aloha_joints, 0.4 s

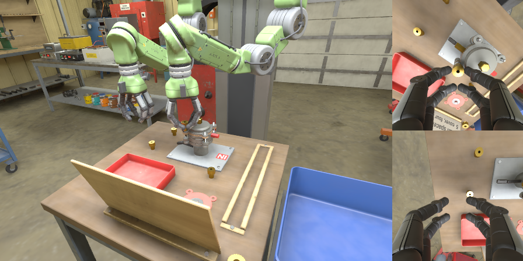R joints 3 -12 45 86 106 163 13, 452 -216 946, 0 0 -100, 0 100 0, 32, tips 18 -24 146, 18 24 147, -18 24 146, -18 -24 146. L joints -30 2 41 73 113 156 88, 461 -21 955, 0 0 -100, -57 82 0, 22, tips 18 19 147, 18 -19 146, -18 -8 143, -18 8 143. Torso joints 788. Base. Camera 975 296 1251, -78 -42 -47, -45 89 -5
[-0.522, 0.038, 0.708, 1.275, 1.966, 2.730, 1.528, 0.18, 0.018, 0.019, 0.147, 0.018, -0.019, 0.146, -0.018, -0.008, 0.143, -0.018, 0.008, 0.143, 0.049, -0.218, 0.778, 1.500, 1.856, 2.851, 0.232, 0.25, 0.018, -0.024, 0.146, 0.018, 0.024, 0.147, -0.018, 0.024, 0.146, -0.018, -0.024, 0.146, 0.788, 0.000, 0.000, 0.000]

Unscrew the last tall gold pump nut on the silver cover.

[-0.551, 0.006, 0.843, 1.123, 2.087, 2.589, 0.730, 0.20, 0.018, 0.021, 0.146, 0.018, -0.020, 0.146, -0.018, -0.017, 0.145, -0.018, 0.018, 0.145, 0.049, -0.219, 0.780, 1.501, 1.855, 2.851, 0.232, 0.26, 0.018, -0.024, 0.146, 0.018, 0.025, 0.146, -0.018, 0.024, 0.146, -0.018, -0.024, 0.146, 0.788, 0.000, 0.000, 0.000]
